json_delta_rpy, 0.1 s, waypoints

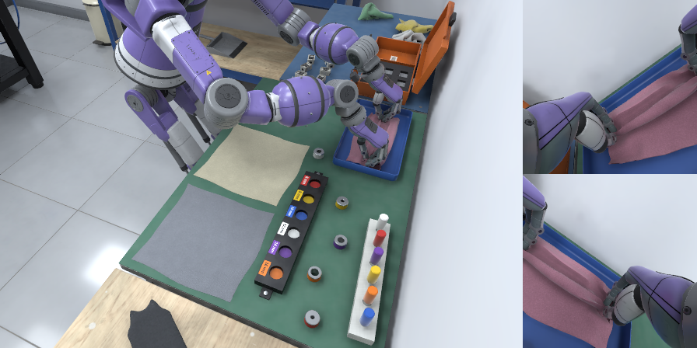R 638 -110 22, 2 0 -100, 100 0 2, 0, tips 16 42 123, 21 57 125, 4 54 124, -12 52 122. L 642 91 21, 2 0 -100, -100 0 -2, 0, tips 15 -42 122, 21 -55 125, 4 -54 125, -13 -51 122. Base. Camera 649 -899 731, -27 63 -73, 92 39 0

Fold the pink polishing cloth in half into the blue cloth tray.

{"right": {"position": {"x": -0.4, "y": 0.2, "z": -2.3}, "rotation": {"roll": 0.0, "pitch": -0.1, "yaw": 0.0}, "grip": 0.01, "thumb": {"thumb_x": 0.0, "thumb_y": 2.6, "thumb_z": -0.6}, "index": {"index_x": 0.0, "index_y": -5.0, "index_z": -1.5}, "middle": {"middle_x": 0.0, "middle_y": 0.5, "middle_z": 1.0}, "ring": {"ring_x": 0.0, "ring_y": 0.5, "ring_z": 0.0}}, "left": {"position": {"x": -0.1, "y": -0.1, "z": -1.9}, "rotation": {"roll": -0.1, "pitch": -0.1, "yaw": 0.0}, "thumb": {"thumb_x": 1.0, "thumb_y": -3.9, "thumb_z": -0.9}, "index": {"index_x": -0.8, "index_y": 4.5, "index_z": -1.3}, "middle": {"middle_x": 0.0, "middle_y": 1.0, "middle_z": -0.4}, "ring": {"ring_x": 0.0, "ring_y": -1.0, "ring_z": 0.0}}, "base": {"forward": 0.2, "left": -0.1, "turn_left": 0.0}}
